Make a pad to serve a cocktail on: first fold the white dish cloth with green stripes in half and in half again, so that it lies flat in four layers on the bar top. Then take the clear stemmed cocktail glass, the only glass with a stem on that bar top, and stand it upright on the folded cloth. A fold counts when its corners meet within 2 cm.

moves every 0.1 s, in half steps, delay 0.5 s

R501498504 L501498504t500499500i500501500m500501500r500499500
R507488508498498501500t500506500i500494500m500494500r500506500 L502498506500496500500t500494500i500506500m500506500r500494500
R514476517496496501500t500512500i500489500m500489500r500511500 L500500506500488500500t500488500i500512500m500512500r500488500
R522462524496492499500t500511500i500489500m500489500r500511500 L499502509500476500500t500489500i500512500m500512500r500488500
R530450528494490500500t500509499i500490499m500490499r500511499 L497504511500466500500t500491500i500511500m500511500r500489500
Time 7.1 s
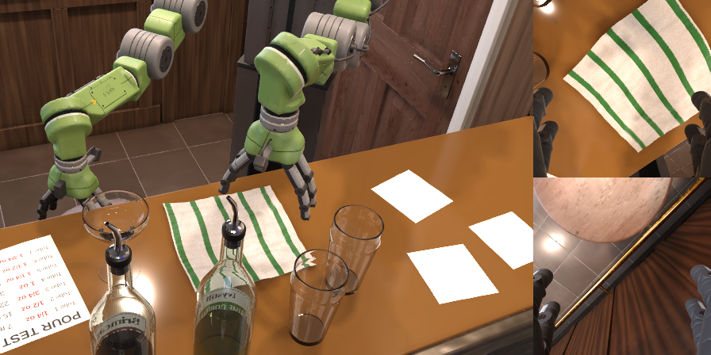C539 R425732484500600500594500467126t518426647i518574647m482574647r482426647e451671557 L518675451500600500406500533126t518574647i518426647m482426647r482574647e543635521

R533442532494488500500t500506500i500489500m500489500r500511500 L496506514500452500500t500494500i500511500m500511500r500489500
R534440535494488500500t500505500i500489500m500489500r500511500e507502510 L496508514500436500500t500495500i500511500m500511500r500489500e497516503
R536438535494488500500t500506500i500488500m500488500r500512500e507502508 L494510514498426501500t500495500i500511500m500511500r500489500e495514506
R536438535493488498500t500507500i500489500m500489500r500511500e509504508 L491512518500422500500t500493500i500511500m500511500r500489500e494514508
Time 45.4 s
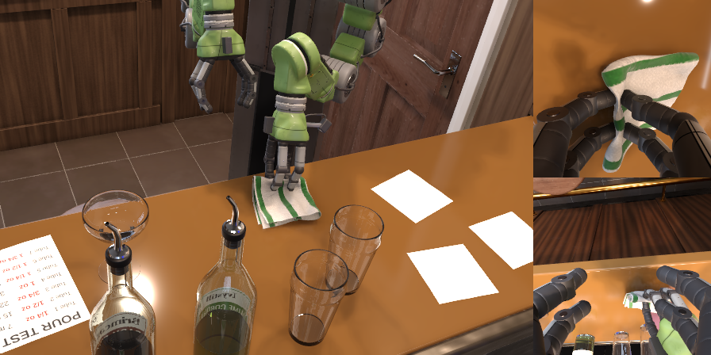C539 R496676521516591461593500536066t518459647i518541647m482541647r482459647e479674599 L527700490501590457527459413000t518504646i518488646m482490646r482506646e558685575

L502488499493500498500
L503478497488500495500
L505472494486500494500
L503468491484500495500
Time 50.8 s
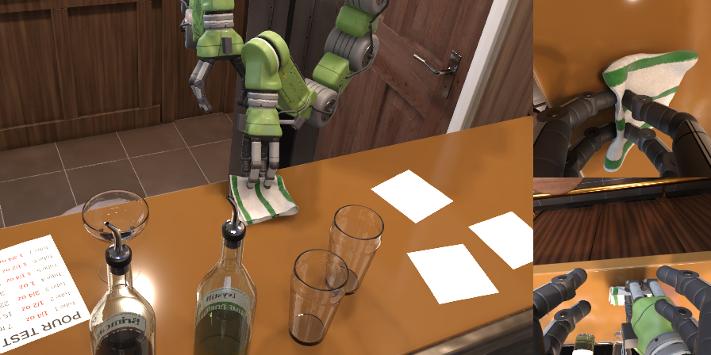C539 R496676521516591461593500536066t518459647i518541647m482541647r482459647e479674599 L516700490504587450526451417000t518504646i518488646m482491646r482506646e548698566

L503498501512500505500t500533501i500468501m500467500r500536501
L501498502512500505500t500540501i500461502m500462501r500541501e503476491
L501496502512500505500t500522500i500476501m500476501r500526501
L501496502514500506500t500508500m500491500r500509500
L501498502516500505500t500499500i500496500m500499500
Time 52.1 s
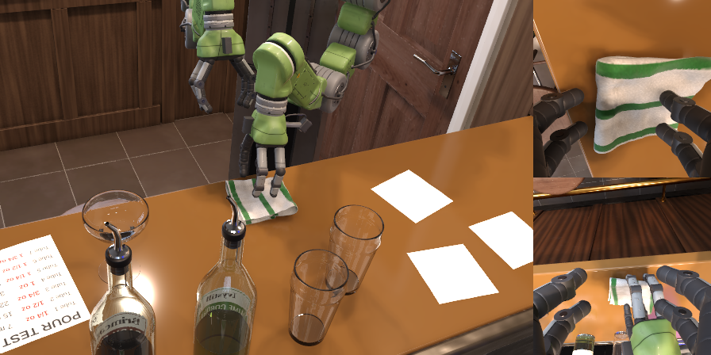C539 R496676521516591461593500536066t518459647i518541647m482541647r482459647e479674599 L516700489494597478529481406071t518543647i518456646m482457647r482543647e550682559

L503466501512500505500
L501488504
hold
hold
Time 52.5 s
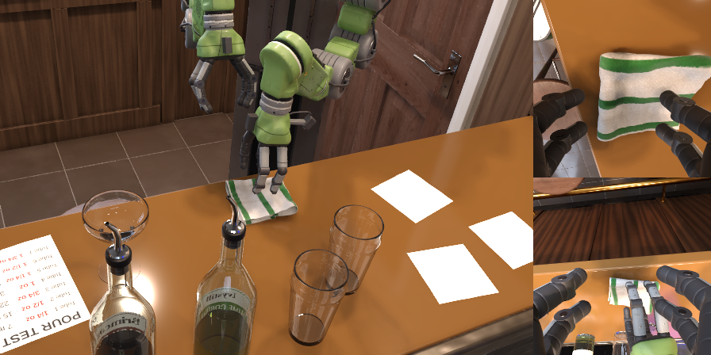C539 R496676521516591461593500536066t518459647i518541647m482541647r482459647e479674599 L516693489489599491530494405070t518543647i518457646m482457647r482543647e551668556

L512504492509498501500
L524506482520496502500
L533510473526496502500
L535516472528496504500
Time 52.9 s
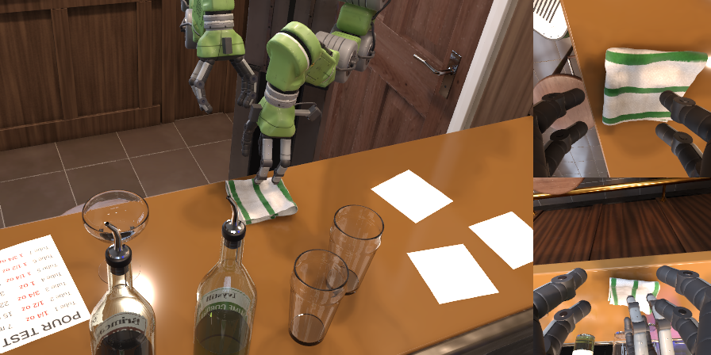C539 R496676521516591461593500536066t518459647i518541647m482541647r482459647e479674599 L516689489487599496530500405070t518543647i518457646m482457647r482543647e552661555

L522528485518496503500
L508538498506498500500
L499534504
L497520505
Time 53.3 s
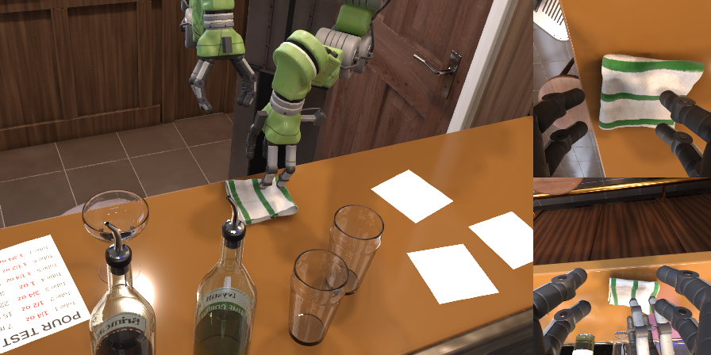C539 R496676521516591460593500536066t518459647i518541647m482541647r482459647e479674599 L520690486486599508532512406070t518543647i518457646m482457647r482543647e553655549

L497512503
L496510501
L493504498
L491502499
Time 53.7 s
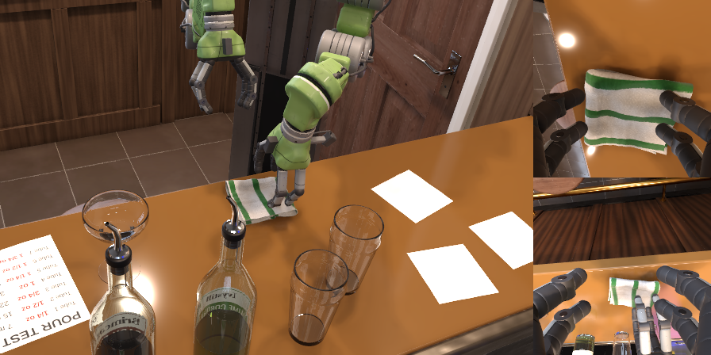C539 R496676521515591461593500536066t518459647i518541647m482541647r482459647e479674600 L523698484485597517533521408070t518543647i518457646m482457647r482543647e554656545

L490498501
L490498503
L492498502
L494498502
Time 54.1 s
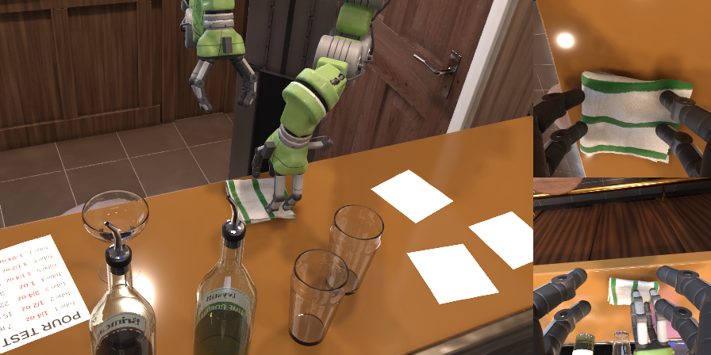C539 R496676521516591461593500536066t518459647i518541647m482541647r482459647e479674599 L522700484485597517533521408070t518543647i518457646m482457647r482543647e554658545

L496498501
hold
hold
hold
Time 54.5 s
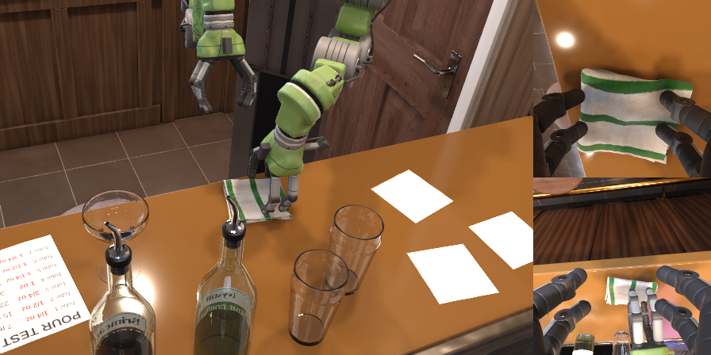C539 R496676521516591461593500536066t518459647i518541647m482541647r482459647e479674600 L520700483485597517533521408070t518543647i518457646m482457647r482543647e553658544

hold
hold
L501498504
hold
hold
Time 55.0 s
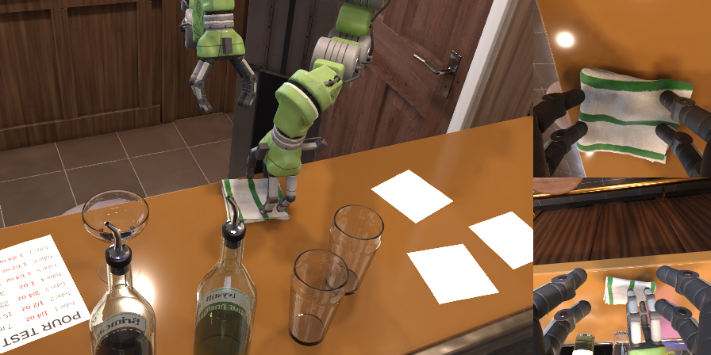C539 R496676521516591461593500536066t518459647i518541647m482541647r482459647e479674599 L520700483485597517533521408070t518543647i518457646m482457647r482543647e552658544

hold
L499500504492500496500
L497504505486502490500
L496510508485502486500
L496512508485500486500
L497510505488500487500e490514516
L499510503491500490500e493510513
L499508503492500494500e494510508
